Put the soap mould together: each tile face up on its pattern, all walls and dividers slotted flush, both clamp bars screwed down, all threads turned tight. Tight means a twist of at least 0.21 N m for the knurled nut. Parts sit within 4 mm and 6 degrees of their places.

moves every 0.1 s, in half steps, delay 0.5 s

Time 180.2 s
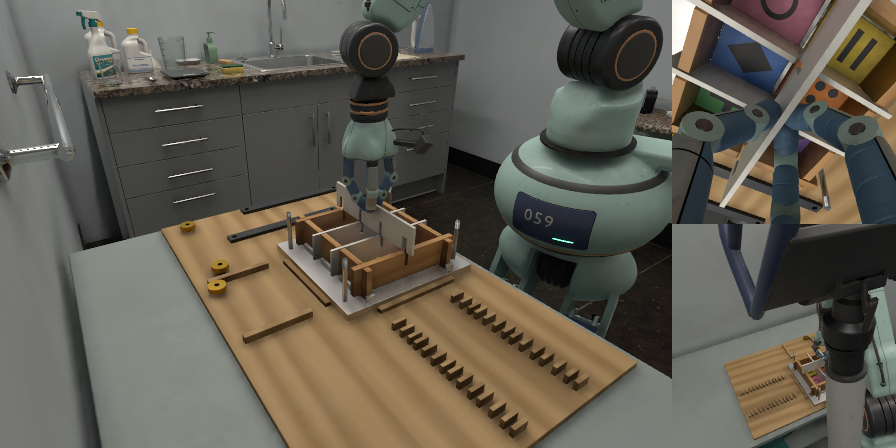C527 R510578420504600501415504447002t500489647i506505646m494506646e560446431

hold
hold
hold
R500504500
R500508500
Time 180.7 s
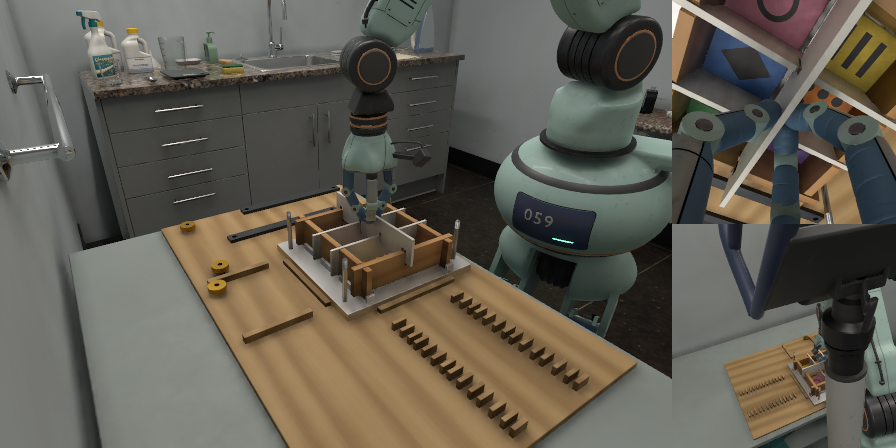C527 R510583420504600501415504447002t500489647i506505646m494506646e557449430

R500512500
R500514500500500502500
R500514500498500502500
R500512500
R500512500
R500510500
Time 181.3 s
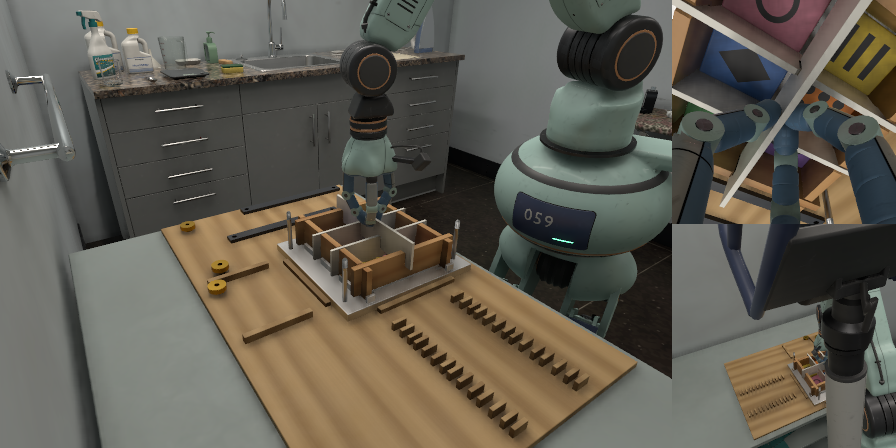C527 R510585420504600501415504447002t500489647i506505646m494506646e556450430

R500508500
R500506500
R500508500502500498500
R498508500
hold
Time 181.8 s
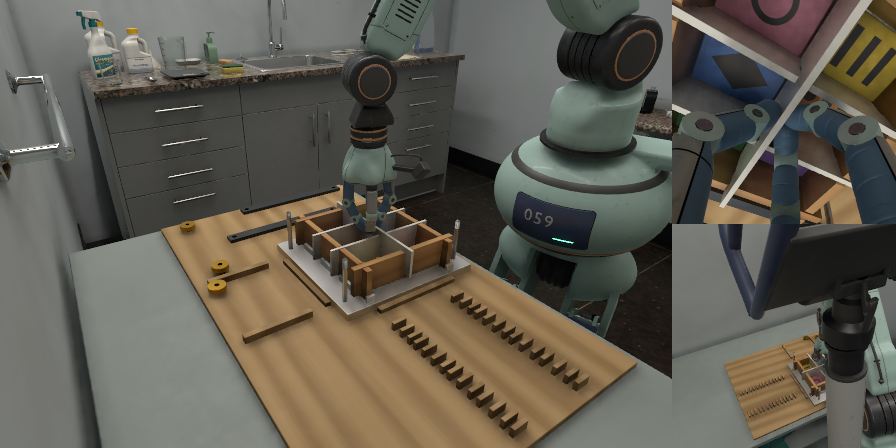C527 R510588420503600500415503447002t500489647i506505646m494506646e554452429

hold
Rt500509496i491494495m508494495
Rt500503498i497498498m503498498
Rt500499500i501500500m499500500
Rt500497500i503501500m497501500
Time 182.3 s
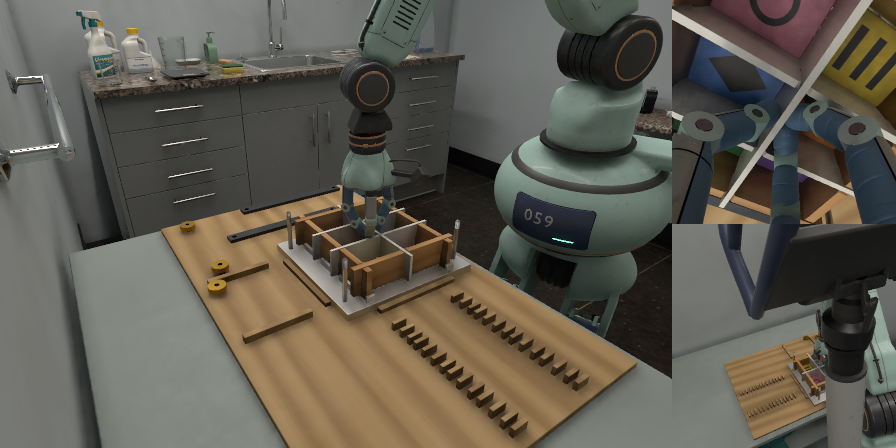C527 R510590420504600501415504447002t500489647i506505646m494505646e552454429

Rt500495500i504502500m496502500
Rt500495499i506502500m494502500
Rt500497500i507502501m493503501
Rt500499500i509502502m491503502
R500500500i509502502m491503503
R500488500i509502502m490502503
R500474500500500500500i508502502m491502503
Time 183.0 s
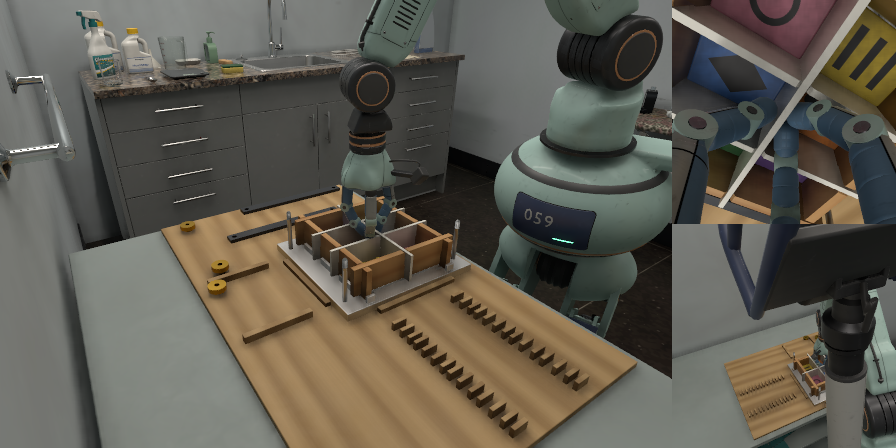C527 R510590420504600501415504447007t500485647i508507645m492507645e552454429

R502462500500500504500i504501501m496501501
R502456500498500506500i498500500m502499500
R500456500i496499500m504499499
R500464500500500502500m504499499
R500482500500500502500
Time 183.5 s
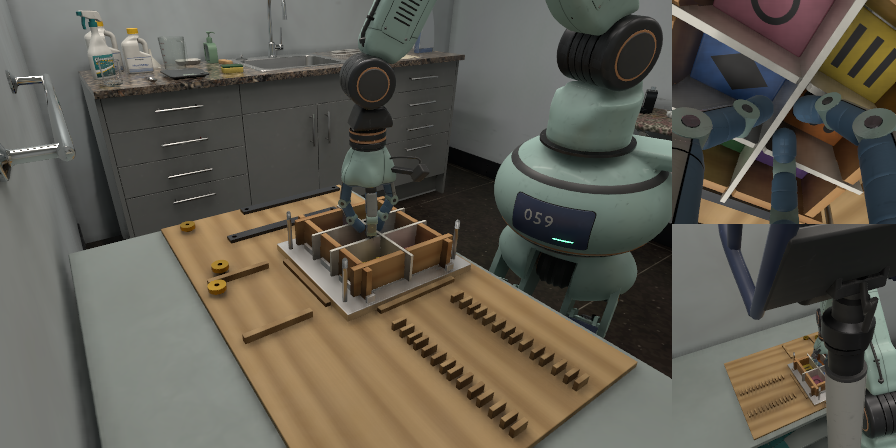C527 R510588420504600501415504447020t500483647i516508646m484509647e553453429

hold
hold
hold
hold
Rt500496501i504502501m497502501
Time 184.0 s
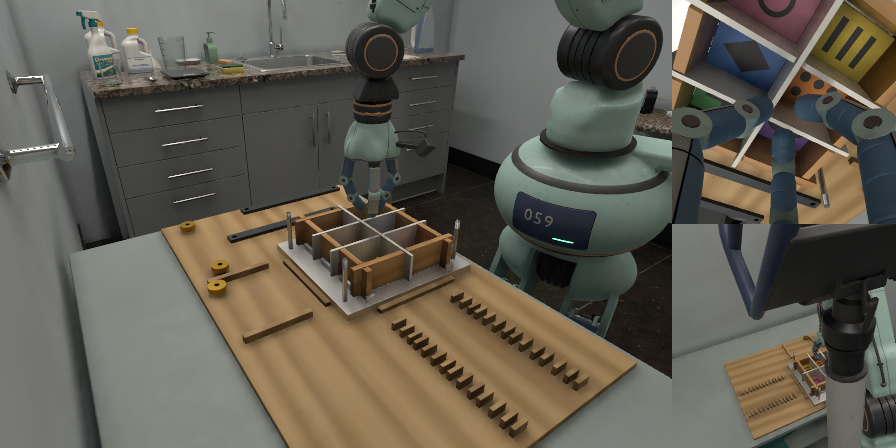C527 R510578420500600500415500447019t500483647i515508647m485509647e560446431

Rt500480505i518511505m482510505
Rt500457505i538522505m462522505
Rt500444500i549528500m451528500
Rt500458496i541523495m459523495
Rt500474494m476514494
Rt500489496i510506496
hold
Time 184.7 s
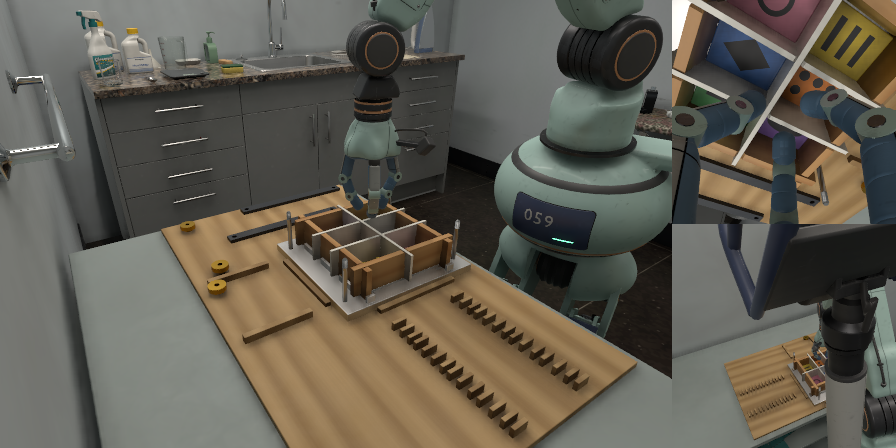C527 R510578420500600500415500447040t500471650i524514650m476514650e561445431

hold
R498496500t500502500i500500499m501500499
R496480506500496500500t500514500i490494499m510494499
R489464518500488500500m510494500
R476470541500474500500t500511500i490495500m510494500
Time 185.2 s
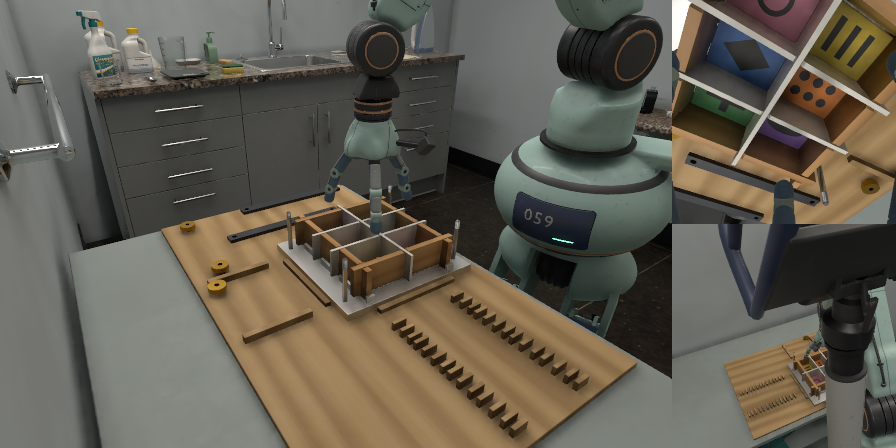C527 R510578420500600500415500447142t500418647i570540647m430541647e561445431

R459484564500460500500t500507500i490495500m510494500
R448502582500450500500t500505500i489494500m510494500
R444514592500442500500t500505500i490494500m510494500
R444524594500438500500t500505500i490494500m510494500
R444530592500438500500t500507500i490494500m510494500
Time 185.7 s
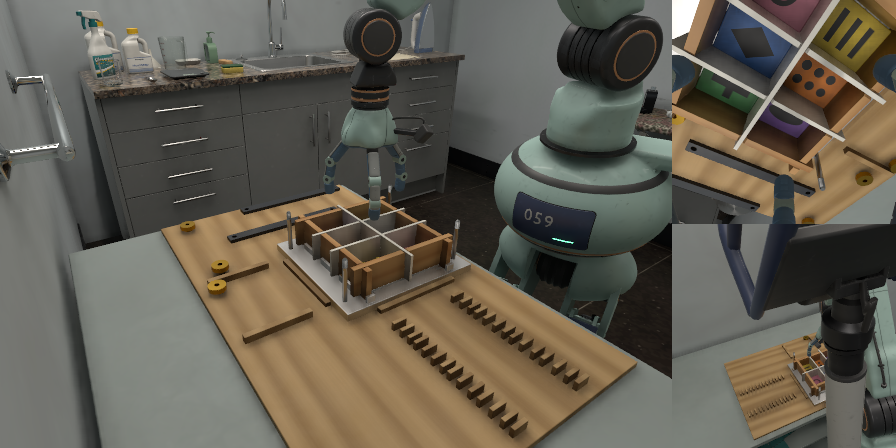C527 R508572423500600500419500441125t500430647i561535647m439535647e563444433

R444534590502440502500t500508500i490494500m510494500
R444538588502440502500t500509500i490494496m510494496
R446542588500438502500t500509500i490494492m510494492
R446544586500438502500t500509500i489494488m511494488
R448546584500438502500t500509499i493496492m509495490
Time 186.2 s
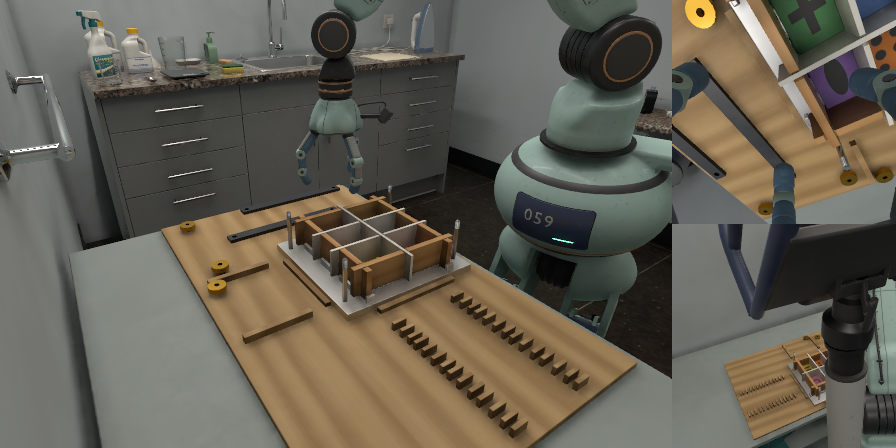C527 R494575446501600499458500409098t500438647i547527647m453527647e555448443

R453546576502444502500t500512493i496498494m504498494
R461546564502452502500t500512489i498499497m502499497
R468544551500460500500t500512488
R476538535500472502500t500507497i497498497m504498498
R485532523502484502500t500499502i499500500m500500499
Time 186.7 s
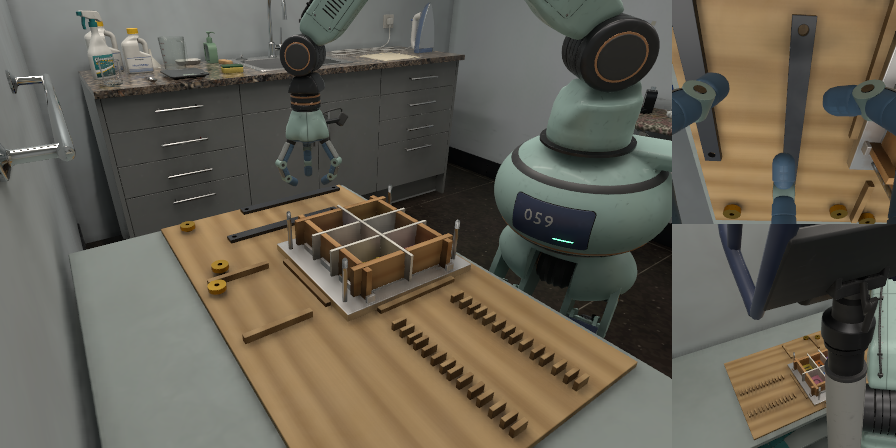C527 R479586471501600499515499401063t500452647i530518637m470517637e541461455

R493518512502492502500t500500499
Rt500501498i498499500m501499500
Rt500504497i494496497m505497498
R500500498t500501497i501500500m499500501
R500504498
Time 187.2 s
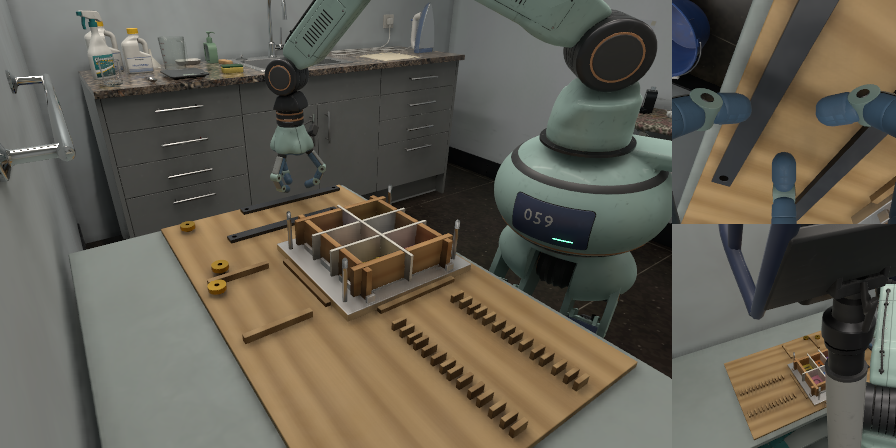C527 R470598485500600500550499414045t500468636i526515632m474515632e532476465

R500520500
R500536500502498500500
R500534498
R498522500
R500514500
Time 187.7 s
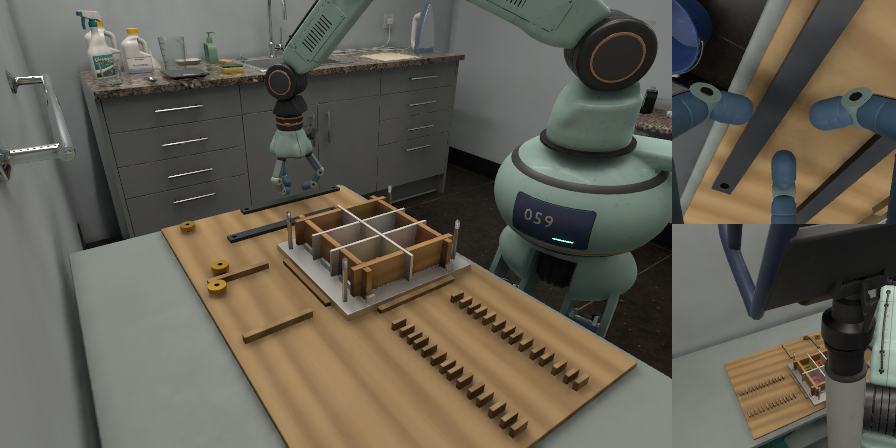C527 R470599486500600500552500415042t500469633i524514632m476514632e531478466

R500508500
R500504500
Rm500501500
hold
hold
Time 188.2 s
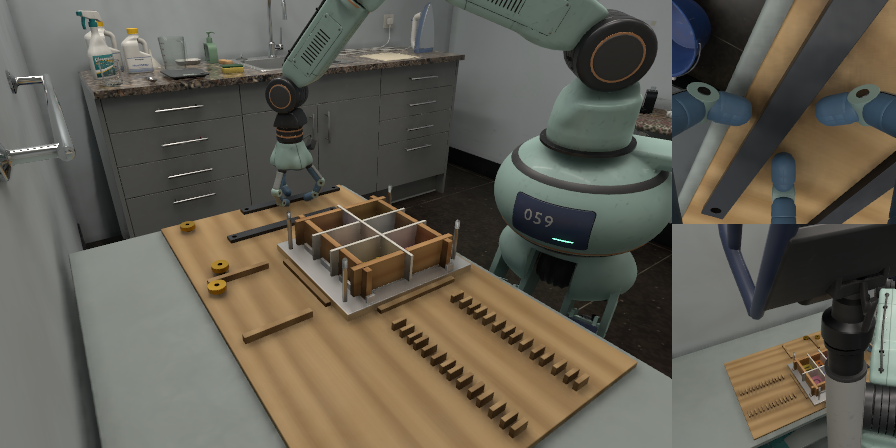C527 R470606486500600501553501415046t500469632i527515633m473515633e529483466

R500504500
R500506500m500501501
hold
Rt500500501
Rt500502500i496498499m504498499
Rt500505498i493496497m507496497
Rt500507498i490494496m509495496
Rt500507497i492495496m508495496
Rt500507499i493496498m507496498
Rt500506499i494497499m506497499
R500498500t500506499m504497499
R502486498t500507498i496496499m504496499
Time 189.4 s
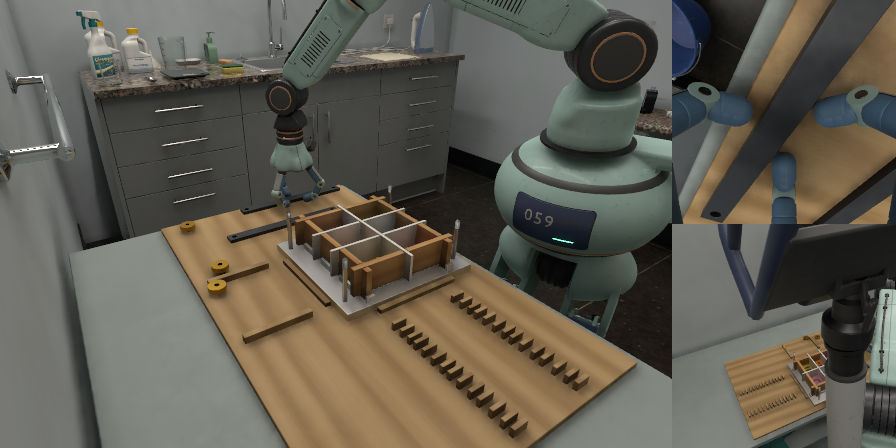C527 R470607486500600501553501415041t500470632i524514631m476514631e529483466

R504468494t500508497i496495498m504495498
R511452480t500509497i496494498m504494498
R524448463498502498500i495495498m505495498
R534448445
R541448434498502498500
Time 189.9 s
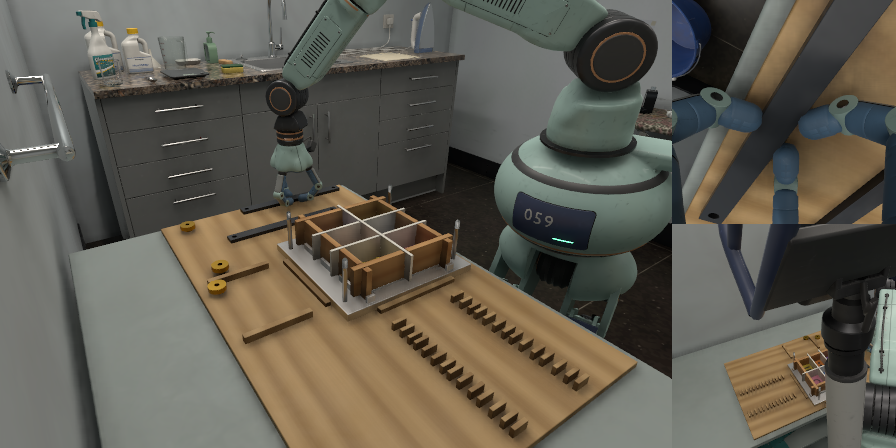C527 R470607486500600501553501415024t500476631i515510629m485510629e529483466

R545452428496502496500
R547458426496502496500
R550460422496502496500
R550464422496500496500
R548468422
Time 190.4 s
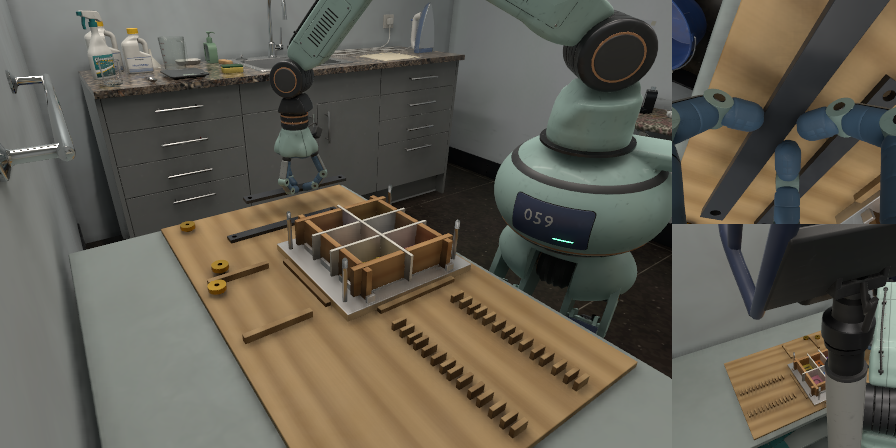C527 R475596478500600500552500415022t500477632i513511630m487511630e534472461

R545474426496498498500
R541480434496498496500
R537488444
R528498457498498498500
R519506471
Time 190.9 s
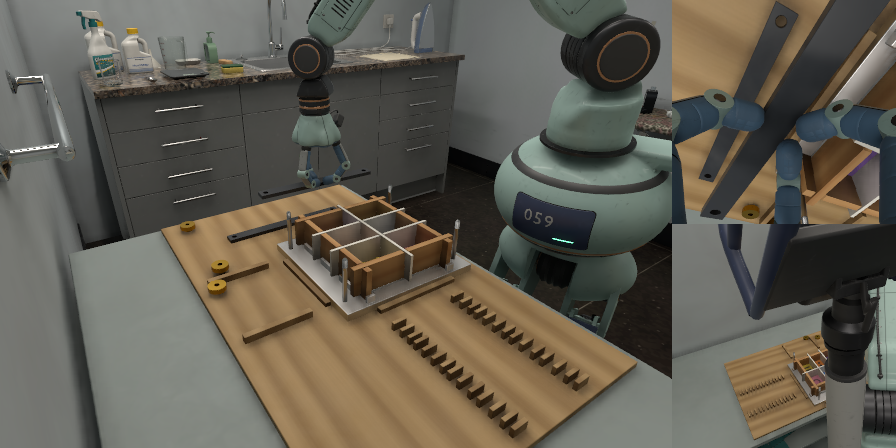C527 R487584458503600498551497414021t500477633i512511630m488511630e544458450

R509506486
R502502496498500498500
hold
hold
R500508500498500500500
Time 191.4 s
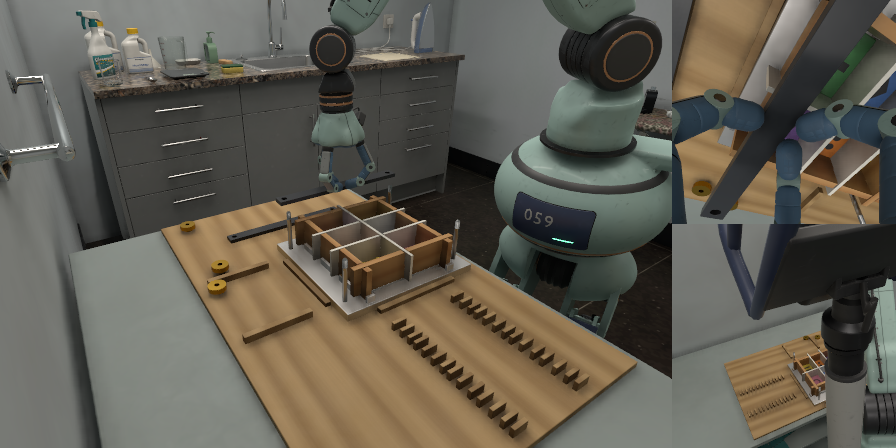C527 R498580441504600496552494415021t500477633i512511630m488511630e551451442

R500516502496500500500
R500516502496500500500
R500510500
R502508500
R500508500
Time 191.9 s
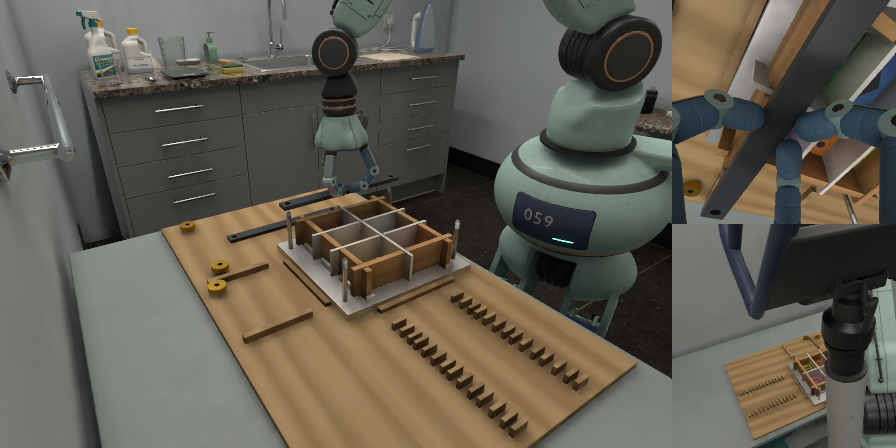C527 R499581439505600495552493415021t500477633i512511630m488511630e551451441

R500506500
hold
hold
R500508502
R500518502500498502500
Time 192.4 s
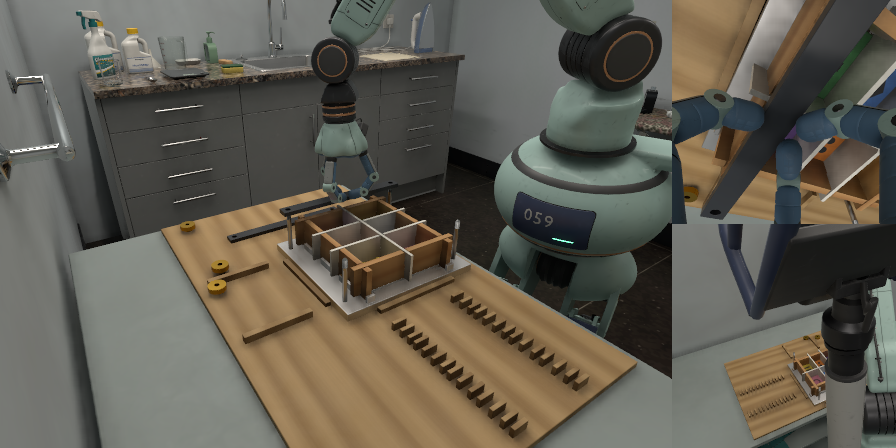C527 R499584439505600493552491415021t500477633i512511630m488511630e549453442

R500520502
R500516500
R500508500
R500502500
hold
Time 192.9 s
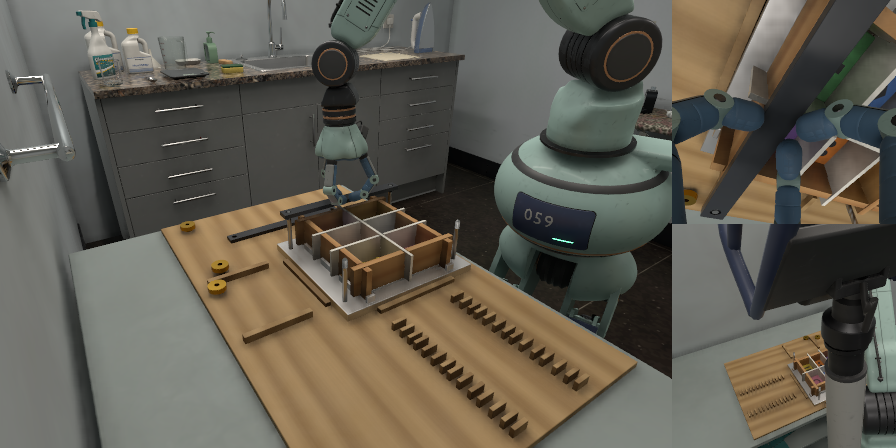C527 R499586439505600493552491415021t500477633i512511630m488511630e548454442

hold
R500502500t500504498i499497498m501497498
Rt500500499i499500500m501500500
Rt500498500i502501500m498501500
Rt500495500i504502500m496502500
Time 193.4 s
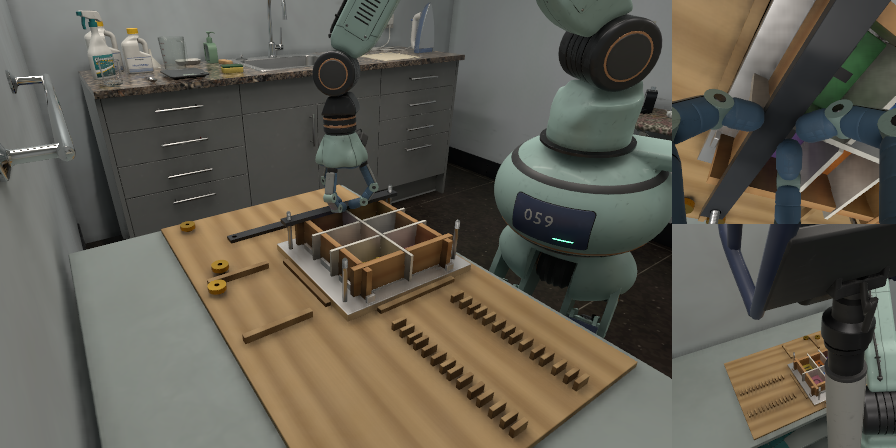C527 R499589439505600493553491416021t500477632i512511630m489511630e546456442

Rt500489502i513506501m487506501
Rt500489502i513505502m487504502
Rt500491502i510503502m490503502
Rt500494501i505500501
R500492500t500500499i503500501m497500501
R498472502t500504499i502500501
R484466509502502500500t500505499
R459478520504502502500
R437498529504500502500
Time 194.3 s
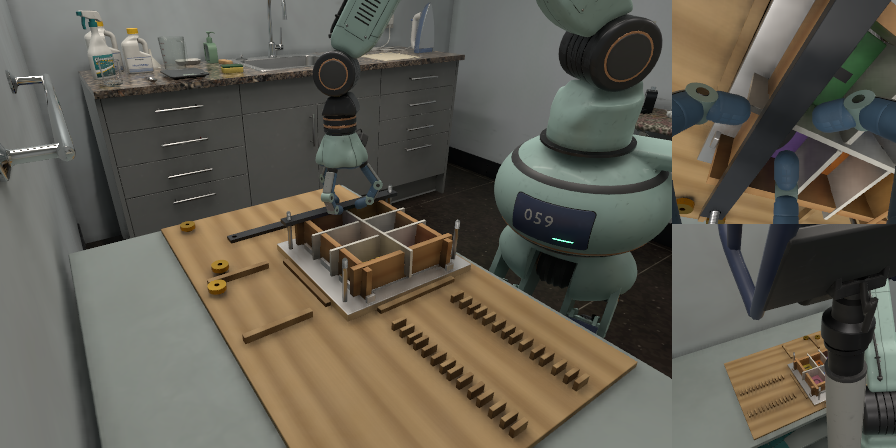C527 R499589439504600493553491416045t500466633i524516632m476516631e546456442

R426520535504500502500
R424534537506500504500
R430540535506500504500
R439542531506500504500
R449540526
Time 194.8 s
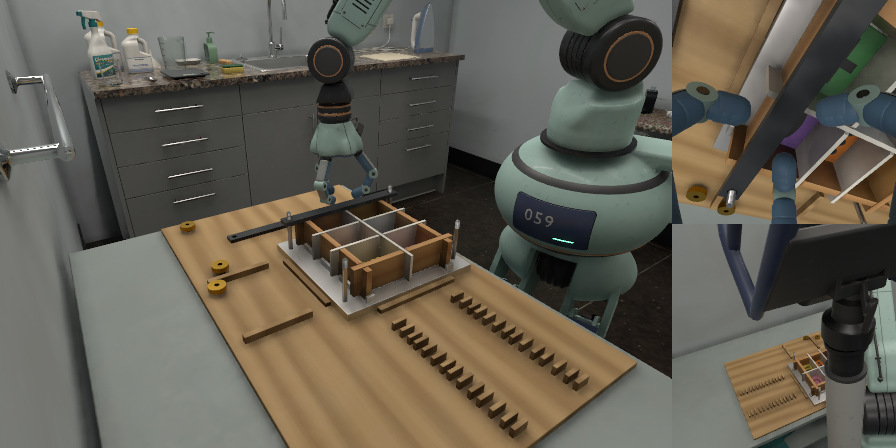C527 R495584441504600494553493415046t500468633i527516633m473515632e548454443

R461536520502500504500
R473530513502498504500
R486522507
R494510502
hold
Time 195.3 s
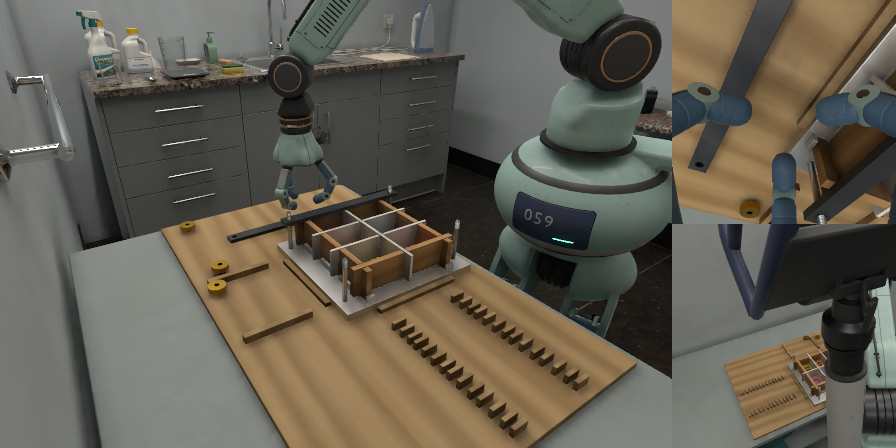C527 R476592451502600499553498415046t500469632i527516633m473515632e536468447

R500500500
hold
R500510500
R500528498502500500500
R500536498
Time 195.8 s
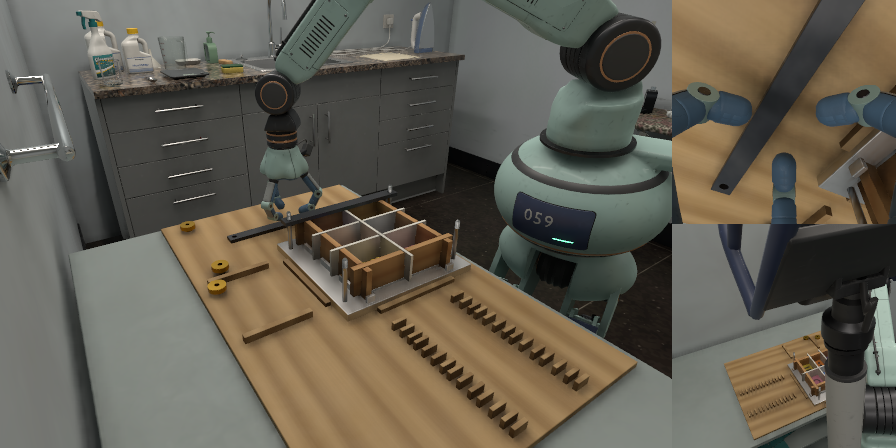C527 R469599454500600500553500415046t500469632i527516633m473515632e531476449

R498528500
R498518500
R500510500
R502506500
hold
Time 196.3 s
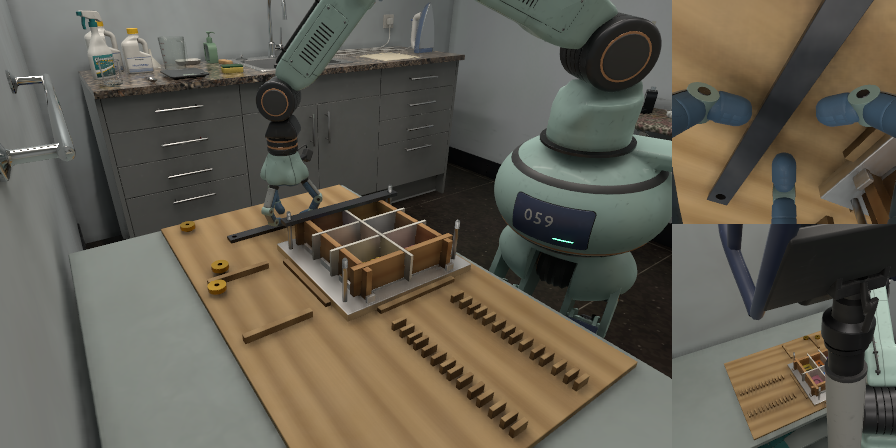C527 R469603454500600501554500416046t500469632i527516633m473515632e530478449

hold
R500504500
R500506500m500500501
hold
Ri498498500m502499500
Rt500503499i495497498m505497498
Rt500506499i492495497m508496497
Rt500506498i492495497m508495497
R502504500t500508498i491495497m508495497
